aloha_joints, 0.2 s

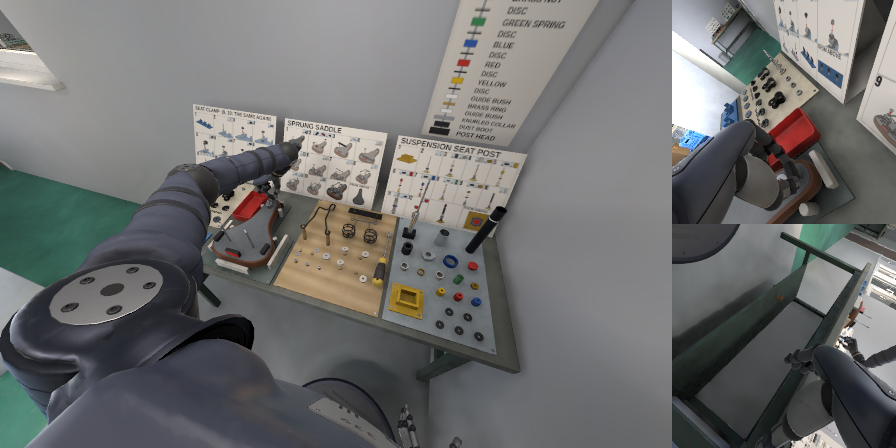R joints -50 12 -5 100 125 -31 135, 229 -164 702, 95 -2 -30, -5 98 -22, 96, tips 15 -12 123, 21 106 124, 4 106 125, -13 107 122, -28 104 102. L joints 66 53 -79 53 48 -88 106, 546 599 872, -7 -2 -100, 22 -98 0, 10, tips 17 -29 124, 16 -63 125, 7 -45 62, -11 -43 56, -22 -42 51. Torso joints 739. Head 32 49. Camera 117 41 1447, 56 35 -75, 52 -85 0
[1.148, 0.918, -1.379, 0.920, 0.845, -1.532, 1.858, 0.10, 0.017, -0.029, 0.124, 0.016, -0.063, 0.125, 0.007, -0.045, 0.062, -0.011, -0.043, 0.056, -0.022, -0.042, 0.051, -0.874, 0.209, -0.088, 1.741, 2.184, -0.542, 2.353, 1.00, 0.015, -0.012, 0.123, 0.021, 0.106, 0.124, 0.004, 0.106, 0.125, -0.013, 0.107, 0.122, -0.028, 0.104, 0.102, 0.739, 0.551, 0.849]

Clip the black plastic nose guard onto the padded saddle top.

[1.145, 0.902, -1.381, 0.886, 0.852, -1.515, 1.803, 0.00, 0.020, -0.066, 0.106, 0.023, -0.027, 0.107, 0.007, -0.045, 0.063, -0.011, -0.043, 0.055, -0.022, -0.042, 0.051, -0.874, 0.209, -0.088, 1.741, 2.184, -0.542, 2.352, 1.00, 0.015, -0.012, 0.123, 0.021, 0.106, 0.124, 0.004, 0.106, 0.125, -0.013, 0.107, 0.122, -0.028, 0.104, 0.102, 0.739, 0.551, 0.850]
